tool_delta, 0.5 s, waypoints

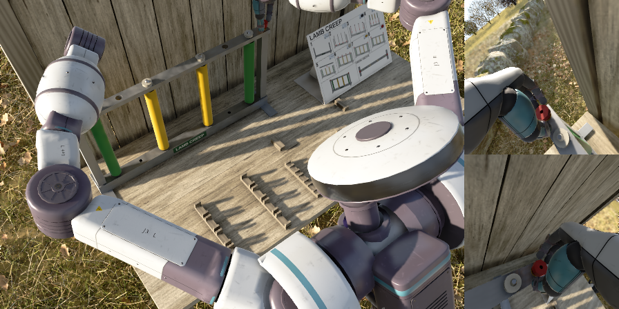R 76 919 1271, 1 100 0, 26 -1 97, 41, tips 22 27 153, 33 88 154, 9 88 155. L -510 917 859, 1 100 2, 94 -2 35, 40, tips 21 -27 153, 34 -88 154, 9 -88 154. Base. Camera 1326, -3 80 60, 100 4 0

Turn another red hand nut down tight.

R501500501500501470500t500500500i500500500m500500499 L500501502502499422501t500500500m500501500 B500500500
